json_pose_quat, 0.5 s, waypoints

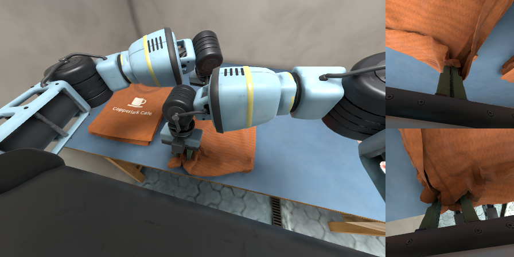R 369 98 839, -15 1 -99, 0 -100 -1, 36. L 633 69 909, 43 0 -90, 0 100 0, 3. Base. Head 14 54. Camera 201 18 1251, 56 14 -81, 25 -97 0
{"right": {"position": [0.369, 0.098, 0.839], "rotation": [0.004, -0.997, 0.001, 0.074], "gripper": 0.036}, "left": {"position": [0.633, 0.069, 0.909], "rotation": [0.222, 0.001, 0.975, 0.002], "gripper": 0.003}, "base": [0.000, 0.000, 0.000], "head": [0.250, 0.951]}

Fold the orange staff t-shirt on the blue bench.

{"right": {"position": [0.369, 0.098, 0.881], "rotation": [0.005, -0.997, -0.001, 0.073]}, "left": {"position": [0.634, 0.068, 0.909], "rotation": [0.226, 0.001, 0.974, 0.001], "gripper": 0.001}, "base": [0.001, 0.000, 0.000], "head": [0.249, 0.948]}
